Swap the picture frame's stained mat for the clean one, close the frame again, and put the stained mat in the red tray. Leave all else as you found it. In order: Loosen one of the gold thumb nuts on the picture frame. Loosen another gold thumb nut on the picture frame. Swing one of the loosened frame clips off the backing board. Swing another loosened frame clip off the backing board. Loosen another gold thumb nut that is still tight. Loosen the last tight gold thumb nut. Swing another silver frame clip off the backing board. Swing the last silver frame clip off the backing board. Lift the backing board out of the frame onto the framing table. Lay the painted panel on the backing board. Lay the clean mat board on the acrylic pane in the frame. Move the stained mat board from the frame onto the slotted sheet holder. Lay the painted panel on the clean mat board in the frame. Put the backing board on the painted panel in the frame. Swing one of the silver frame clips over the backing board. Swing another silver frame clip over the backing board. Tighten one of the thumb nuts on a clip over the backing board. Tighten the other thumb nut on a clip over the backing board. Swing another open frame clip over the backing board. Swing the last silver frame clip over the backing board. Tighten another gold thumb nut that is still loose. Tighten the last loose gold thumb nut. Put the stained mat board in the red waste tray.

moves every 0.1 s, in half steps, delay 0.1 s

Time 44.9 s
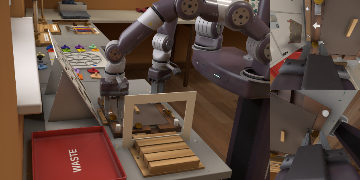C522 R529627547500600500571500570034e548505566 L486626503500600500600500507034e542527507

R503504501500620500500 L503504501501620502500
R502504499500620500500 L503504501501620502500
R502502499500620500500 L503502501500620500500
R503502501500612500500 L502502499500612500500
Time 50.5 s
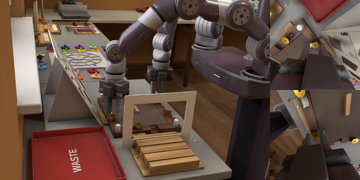C522 R529627548500600500400500492033e549505566 L487626503500600500420500560034e542527507

R502500499500620500500 L502498499500620500500
R502500499500620500500 L502498499500620500500
R502498499500620500500 L501498502500620500500
R501498502500620500500 L501498502502620499500
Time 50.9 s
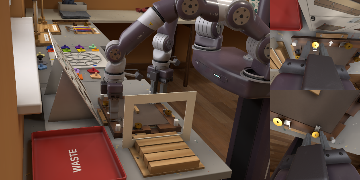C522 R529627547500600500431500572033e549505566 L486626503500600500495500600034e542527507

R501498502500620500500 L503498501502620499500
R503498501500620500500 L502498499500620500500
R502498499500620500500 L502498499501620502500
R502498499500620500500 L503498501501620502500
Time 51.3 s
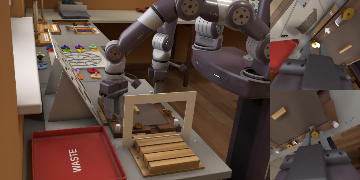C522 R529627548500600500512500599033e549505566 L486626503500600500574500567034e542527507

R502500499500620500500 L502498499500620500500
R503502501500620500500 L500500500500620500500
R501502502501620502500 L501502502500620500500
R501504502501620502500 L503504501500620500500
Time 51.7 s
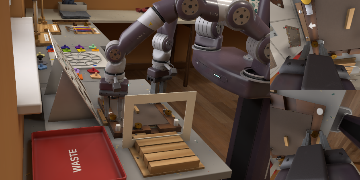C522 R529627548501600500585500553033e548505566 L486627503500600500599500485034e542527507

R502504499500620500500 L503504501502620499500
R502504499500620500500 L502502499502620499500
R502502499501612502500 L502502499501612502500
R502500499501572502500 L502500499501572502500
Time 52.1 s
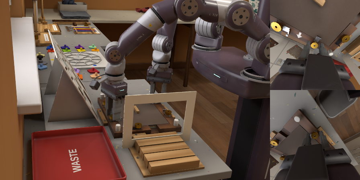C522 R529629547500600500595500469033e548506566 L486628503500600500551500414034e541528507

R503498501
hold
hold
R500498500498500501467 L501498502500500500466
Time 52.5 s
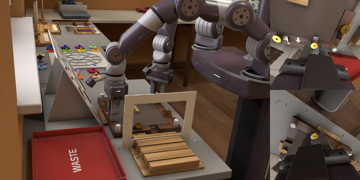C522 R529629547500600500586500449033e548506566 L486628503500600500532500405034e542528507

hold
hold
hold
R504500501500492500500 L504498499500492500500
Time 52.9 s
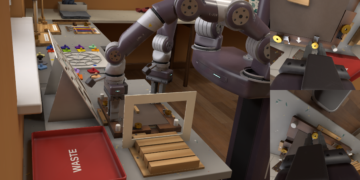C522 R528629548500600499586500449022e548506566 L486628504500600500532500405023e542528507

R504498501500450500500 L504498499500450500500
R504498501502406499500 L504498499500406500500
R504498501502384499500 L504498499498384501500
R504498499500380500500 L504498499498380501500
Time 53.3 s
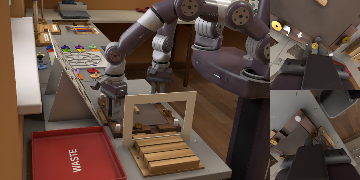C522 R528629548500600500600500492022e548506566 L486628503500600500570500429023e542528507

R504498499500378500500 L504498499499380498500
R504498501500378500500 L504498499499380498500
R504498501500378500500 L504498499499378498500
R506498500500380500500 L502498499497380499500
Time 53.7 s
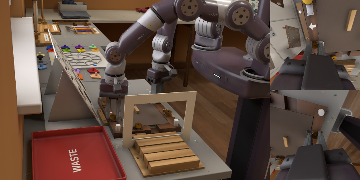C522 R528629548500600500569501572022e548506566 L486628503500600500600500510023e542528507

R506498500500378500500 L502498499498380501500
R506498500502378499500 L502498499500380500500
R504500501502380499500 L502498499500380500500
R504500501501378497500 L502498499498380501500
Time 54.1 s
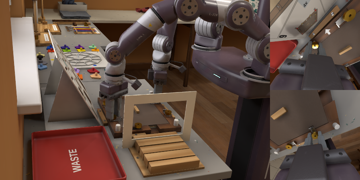C522 R528628548499600500488500599022e548506566 L486628504500600500555500583023e542528507

R504500501501378497500 L502498499498380501500
R504498501502378499500 L501498497498380501500
R504498501500378500500 L501498497500380500500
R504498501500380500500 L501498497498380501500
